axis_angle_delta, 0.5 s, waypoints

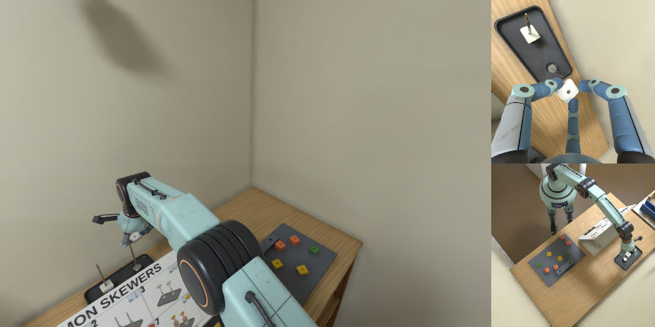R 670 434 190, 34 28 -90, 91 -35 24, 30, tips 0 -26 146, 16 9 144, -21 12 146. Base. Camera 58 191 738, 86 -19 -47, -21 -98 0

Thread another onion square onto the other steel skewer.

position: -0.2 2.2 -0.4; rotation: 0.39 -0.14 -0.91 5.2; gripper: 1.6; thumb: 0.0 0.3 -0.1; index: 0.2 0.2 0.1; middle: 0.2 -0.4 -0.1
